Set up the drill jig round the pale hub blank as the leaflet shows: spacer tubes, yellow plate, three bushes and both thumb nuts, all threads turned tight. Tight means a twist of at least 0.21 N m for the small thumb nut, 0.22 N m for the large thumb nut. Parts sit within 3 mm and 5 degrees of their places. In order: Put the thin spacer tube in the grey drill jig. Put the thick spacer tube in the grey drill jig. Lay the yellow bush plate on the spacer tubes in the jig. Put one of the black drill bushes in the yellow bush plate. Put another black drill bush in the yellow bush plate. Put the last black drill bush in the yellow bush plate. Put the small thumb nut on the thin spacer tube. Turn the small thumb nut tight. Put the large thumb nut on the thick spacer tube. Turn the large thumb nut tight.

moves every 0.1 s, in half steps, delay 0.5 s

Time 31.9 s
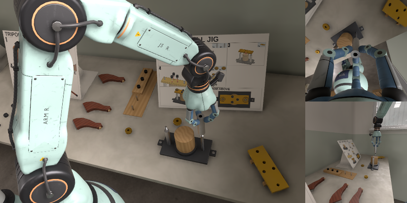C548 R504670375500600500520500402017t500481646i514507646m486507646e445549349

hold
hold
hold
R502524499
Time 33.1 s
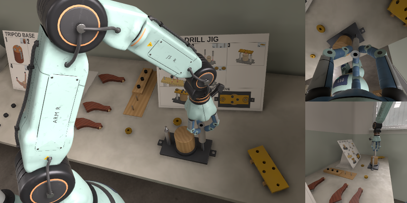C548 R505685375499600499520500402017t500481646i514507646m486507646e451554352

hold
hold
R501502502500496500500t500509496i492494496m508493495
Rt500503499i497498499m503498499
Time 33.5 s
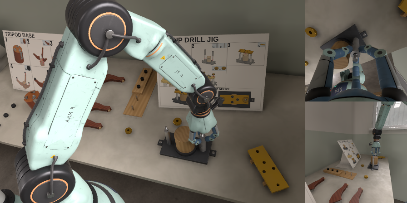C548 R505699375499600500520500402018t500482646i514507646m486507646e460562357

R501500502t500499500i501500500m499500500
R501498502500502500500t500496500i503501500m498501500
R500492500t500495500i505502500m496502500
R498486501500502500500t500483500i517509500m483510499
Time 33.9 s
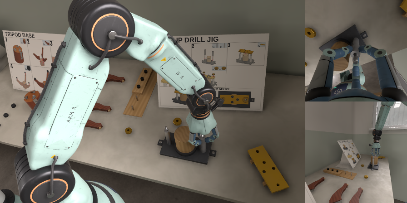C548 R504700375500600500520500402018t500482646i514507646m486507646e461563357

R498474501t500473500i525515500m473516499
R500462500t500472500i527516500m472517499
R499452498m482511500
R501444497500498500500
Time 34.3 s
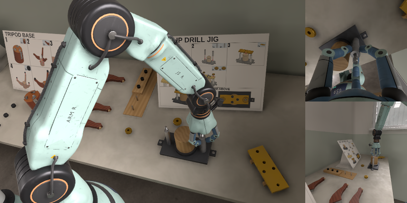C548 R505699375500600500521500402023t500479646i516509646m484509647e461563357

R509438495501488497500
R523440492502478492500i501501500
R546462483504464486500
R565490477504452479500
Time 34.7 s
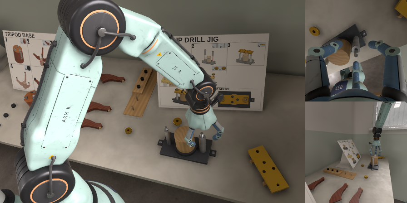C548 R505692375500600500520500402080t500451647i541523647m458524646e458559356

R578512475503442473500
R579522474498436469500
R580528471492432470500
R580532471485428478500
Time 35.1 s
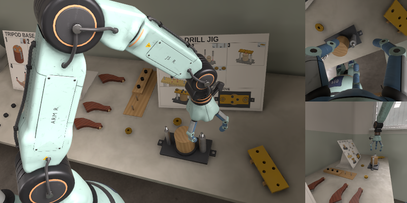C548 R508680374504600502532501405092t500446646i547527647m453527647e451553351

R583536472479426491500
R581536473475426505500
R579538474477430516500
R577542473478434522500
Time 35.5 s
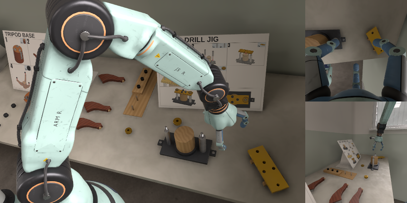C548 R525682368521597509570491429092t500446646i547527647m453527647e455554348

R569550475483442523500
R555556480490450519500
R534552488495466512500
R515542494497484504500
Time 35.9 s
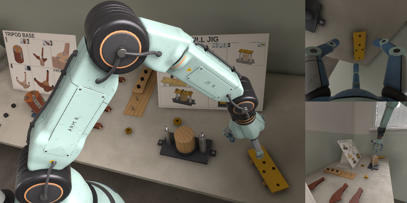C548 R543690362519598506596483479092t500446646i547527647m453527647e469564347

R504524500500494500500
hold
hold
hold
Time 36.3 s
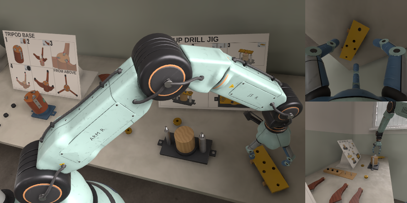C548 R556701357501600501598499521092t500446646i547527647m453527647e485583346

R499518503
R498536505500498500500
R500544504
R502540503
R501532502
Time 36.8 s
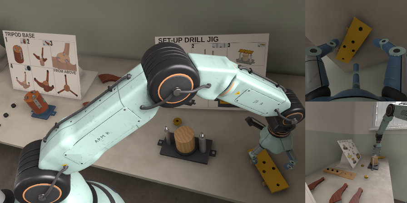C548 R557706357500600500597500526092t500446646i547527647m453527647e489589346

R500522500
hold
R500502500
hold
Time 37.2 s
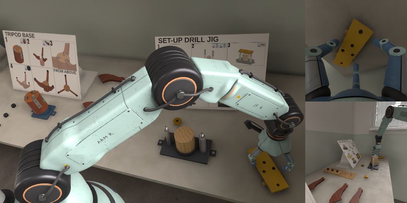C548 R557712357500600500596500527092t500446646i547527647m453527647e491593346

hold
Rt500505500i496498500m504498500
hold
Rt500505500i496498500m504498500
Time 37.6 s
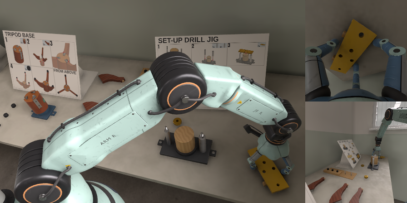C548 R557717358500600500596500526092t500446646i547527647m453527647e492596347

Rt500505500i496497500m504497500
Rt500505500i496497500m504497500
Rt500499500i496497500m504497500
Ri496498500m504498500
Ri496498500m504498500
Ri496498500m504498500
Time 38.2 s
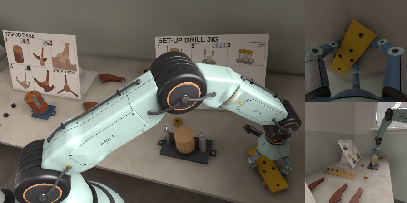C548 R557717358500600500596500526083t500451646i543525647m457525647e492596347

Ri496497500m504497500
Ri496497500m504497500
Ri496497500m499500500
Ri496497500
Rt500504500i496498499m505497499
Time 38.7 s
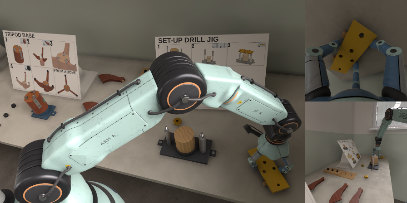C548 R557717358500600500596500526076t500451646i539523647m462522647e492596347

Rt500511499i489493497m514492497
Rt500517498i482489494m521488494
R500498500t500518497i482488494
R500496500t500521496i485486494m511489496
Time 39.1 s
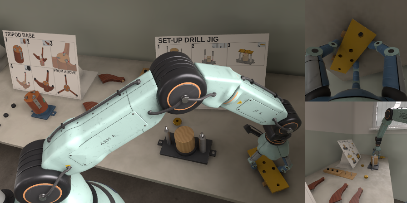C548 R557717358500600500596500526072t500450646i534520647m464521647e492596347

R500490500t500522496i492487496m506487497
R500482500t500520496i495487497m503487497
R498472501499504498500i496486497m503486497
R496458500499508498500i497485497m503485497
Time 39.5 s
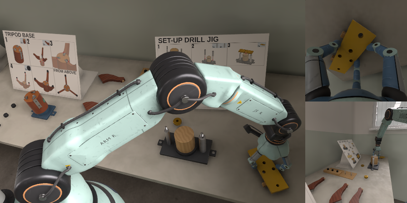C548 R557717358500600500596500527058t500452647i526519645m476518645e492596347

R487442501502522495500
R471430502505540488500i498485497m502485496
R455426505511554482500
R441430506515562478500i500485497m501486496
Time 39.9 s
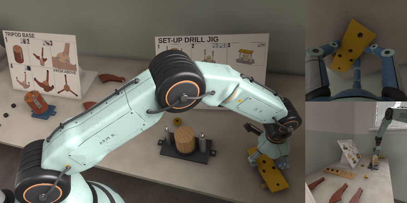C548 R557714358500600500597500526054t500451647i522518644m478518645e491595347

R432438506518566479500m500486497
R428446506522568483500
R428452506525572488500
R427456505527572494500
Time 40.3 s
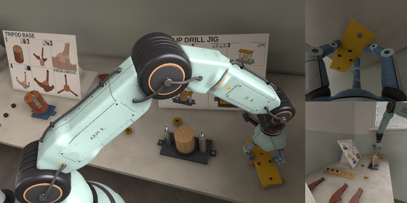C548 R553702358508600502600492504054t500450646i522516644m477516645e485583346

R425462506524572505500
R422468505521572516500
R421474503516572525500
R420478504512572530500
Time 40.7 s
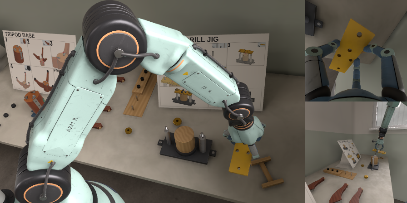C548 R538688360526596508586481452055t500449646i523515644m477515645e468563346

R419482502504572532500
R417486503498568533500
R419498502496562530500
R428516502496556521500i501486498m499486498
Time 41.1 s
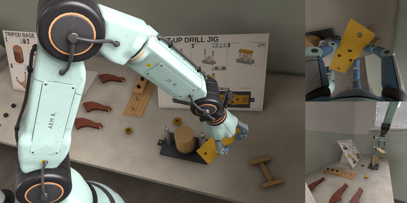C548 R522680361526596509547496412055t500449646i522515644m477515645e453552345

R446530503496540514500
R471538502498524508500
R489532501500510504500
hold
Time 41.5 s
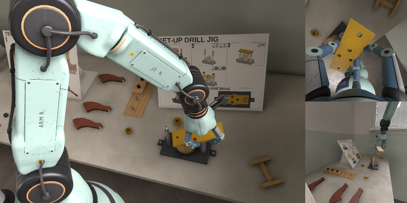C548 R503677361508600503495503400055t500449646i522515644m477515645e444548344

hold
R499498498
hold
R500500509
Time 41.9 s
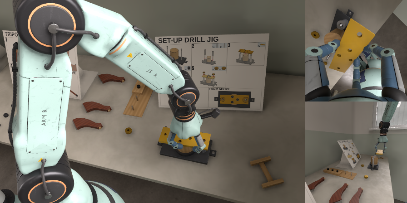C548 R493684362500600499469499405055t500449646i523515645m476515645e445548347

R500500525501502502500
R499500539
R499502547502500503500
R498506545
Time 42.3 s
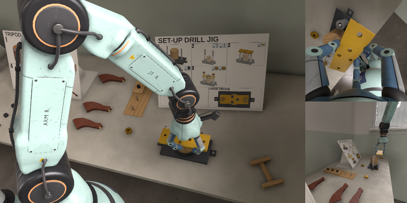C548 R493685362499600500469500405055t500449646i523515645m476515645e446549347

R499512535
R501510522
hold
R498500501503500501500
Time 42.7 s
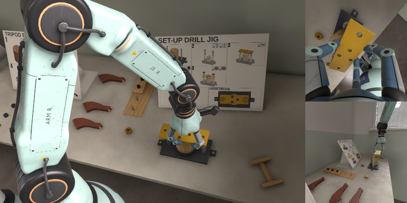C548 R493685368498600500468499405055t500449646i523515645m476515645e446550349

hold
hold
hold
R500500500
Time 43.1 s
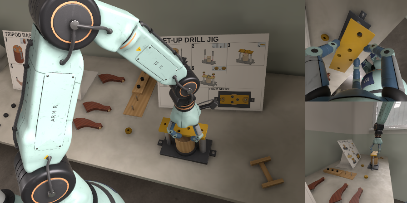C548 R493687374497600500468499405055t500449646i523515645m476515645e448553353

R500502500
R500506500
R500508500
R501508502
R501508502
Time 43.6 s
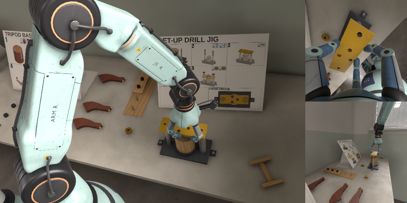C548 R492687374497600501468500405055t500449646i523515645m476515645e448553353

R500510500
R500510500
R500510500
R500508500
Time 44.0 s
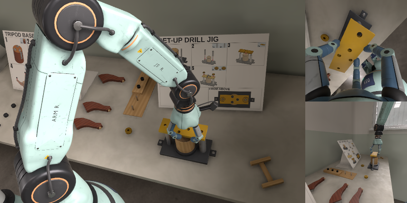C548 R492689374497600501468500405055t500449646i523515645m477515645e449553353

R500508500
R500510500
R500510500
R500510500
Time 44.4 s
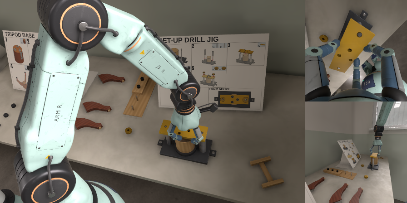C548 R492691374497600501468500405055t500449646i523515645m477515645e451554354

R500506500
hold
hold
hold
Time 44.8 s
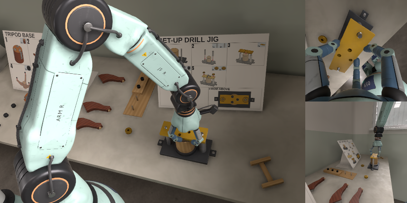C548 R493694374497600501468500405055t500449646i523515645m477515645e452556355

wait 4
R501500502t500514498i500492499m500492499
R502500503t500502500i500499500m500499500
R502498503t500498500i502501500m498501500
R502496503t500496500i504501500m496501500
R502490503t500492500i512504501m489504501
R501482502t500489500i525511501m475511501
R501472502t500495500i527511500m473512500
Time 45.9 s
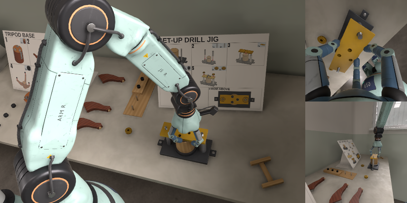C548 R492695374497600501468500405055t500449646i523516645m477516645e453557356

R500464500t500502500i516507500m485507500
R500462500t500508500i504501500m497501500
R499468498t500506500
R498482501
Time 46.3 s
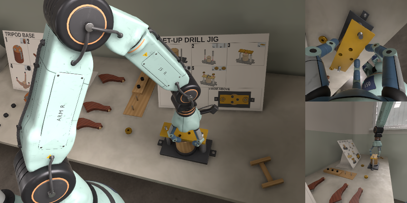C548 R493693375497600501468500405070t500443646i529520645m470520646e453556356

Ri498499500
R500500500
hold
R499498503499500498500t500504500i495497500m505497500
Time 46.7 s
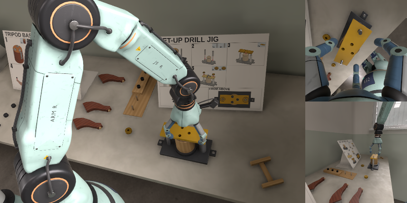C548 R493686375497600502468501405096t500444646i549528646m451528646e448552353

R490488519501498497500t500511500i489494500m510494500
R478476538503496496500t500511500i489494500m510494500
R467466555509492488500t500512500i489494500m510494500
R459458569516486479500t500512500i490494500m511494500
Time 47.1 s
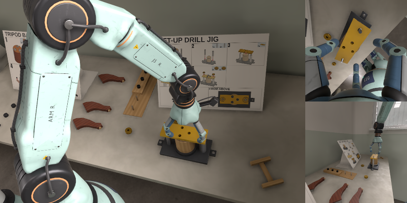C548 R493684375497600501468500405093t500445646i547527646m453527647e447551352

R453458575522480474500t500512500i490494500m511494500
R450464579525478472500t500512500i490494500m511494500
R448470587523476476500t500512500i490494500m511494500
R443474594514472485500t500506500i496498500m505497499
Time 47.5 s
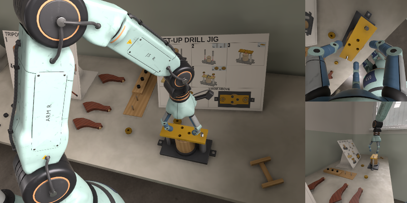C548 R490681381500600503471503404072t500456646i537521646m462522647e443550352

R438486597508468493500t500505498i494497498m507496497
R437496600503466498500t500504500i496498500m504497500
R436510598502466499500m503498501
R433522597501466497500t500500501i500500501m499500501
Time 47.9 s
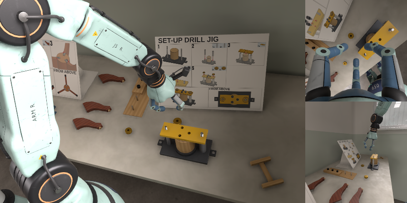C548 R480672398519596520488522403044t500471647i526515646m474515647e429544349

R435536596497466499500t500505498i493496497m507496497
R438546594491466500500t500501500i499499500m501500500
R444556589483466503500
R452560582476470507500t500498501
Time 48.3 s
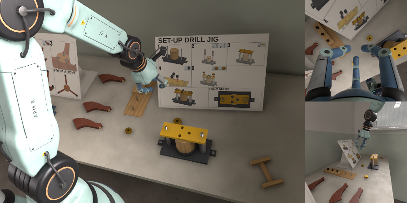C548 R467670420518594529512527404029t500478646i520511646m481511646e425544351

R460568580473472509500i501501501
R467574576472474507500
R475580565473478506500
R481580552480480505500
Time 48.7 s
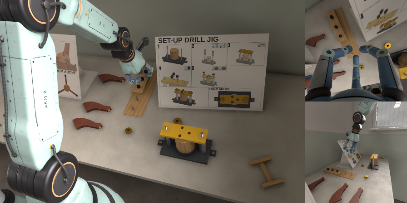C548 R453678440512595528536522409022t500481646i516509645m484509646e426551366

R490568531490488503500
R496550514497496502500
R499528503
hold
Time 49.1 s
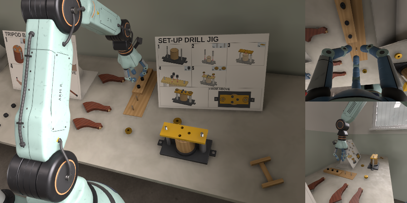C548 R444693456503600508554505416026t500479646i518510647m482510647e427568387

R500500500
hold
R500502500
R498518501
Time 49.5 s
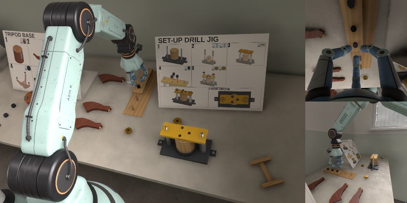C548 R442707462500600499560499420026t500479646i518511647m482511647e428584399

R497536504
R497538504
R500528500
hold
R500504500
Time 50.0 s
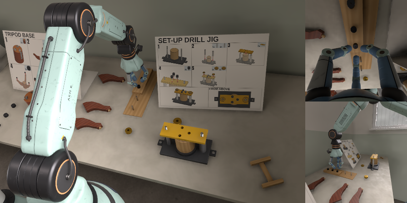C548 R442707462500600500560500420026t500479646i518511647m482511647e428585399

hold
R500500500
Rt500505500i496497500m504497500
hold
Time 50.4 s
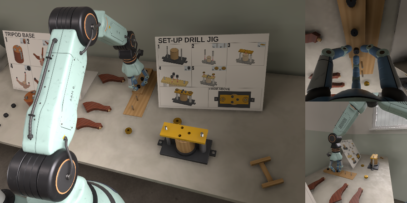C548 R442714462500600500560500420026t500479646i518511647m482511647e428590402

Ri495497500m504497500
Rt500505500i495497500m505497500
Ri495498500
Rt500505500i495497500m505497500
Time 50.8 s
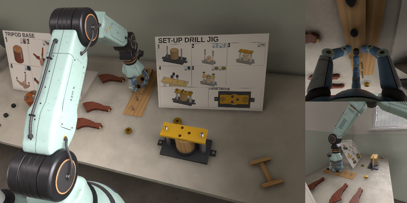C548 R442715462500600500560500420026t500479646i518510647m482510647e428590402

Rt500502499i496498498m504498498
Rt500505497i492495495m508495495
Rt500508495i488493492m512493492
hold
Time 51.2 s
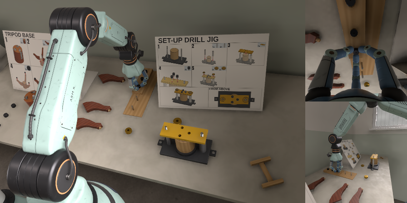C548 R442715462500600500560500420014t500485647i513507647m487507647e429590402

Rm511495494
R500496500i489495494
R500492500
R500486500
R500476500
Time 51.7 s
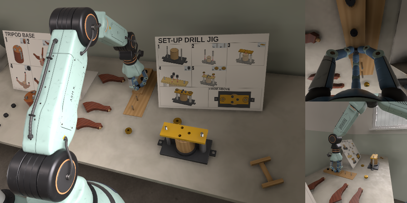C548 R442715462500600500560500420011t500486646i512506647m488506647e429590402

R503458496502502499500
R505440488504506500500
R512424473512516498500
R521412456520528495500
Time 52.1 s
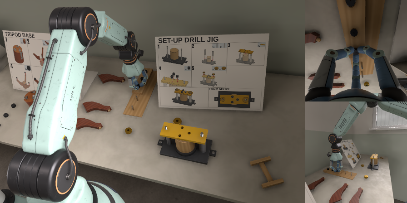C548 R442714462500600500560500420011t500486646i512506647m488506646e428589402

R528410440528534496500
R535418432532536496500
R544428427530540497500
R551436423525542500500
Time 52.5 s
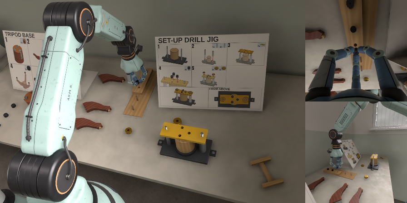C548 R442705461501600502558501419011t500486646i512506647m488507646e428582398

R557444417518546504500
R561454413510548506500
R563466409505550509500
R565478404501550511500
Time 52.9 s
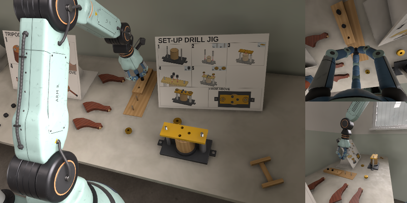C548 R449686450507597522537518409011t500486646i512506647m488507646e427561379

R565490404499550510500
R564498402494550510500
R564506402487548514500
R562512406481544520500
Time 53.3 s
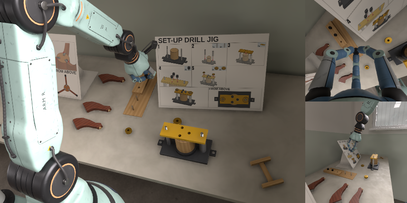C548 R461673433515593532505532405011t500486646i512506647m488507646e426548361

R561520408476540523500
R559528409476538523500
R554542417480534521500
R547554428485530518500
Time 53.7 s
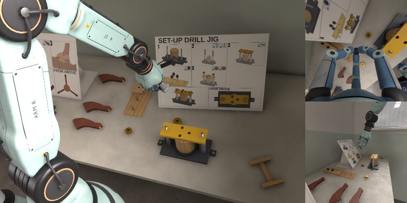C548 R475670411519595526466532411011t500486646i512506647m488507646e427544350

R531556453488518511500
R515548478493508504500
R503528494
hold
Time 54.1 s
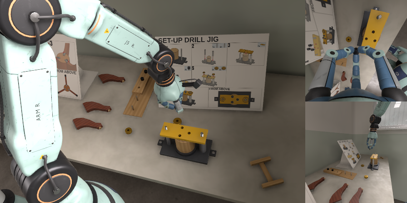C548 R487674390509599508436512424011t500486646i512506647m488507646e435546350

hold
hold
R500502500
R500506500
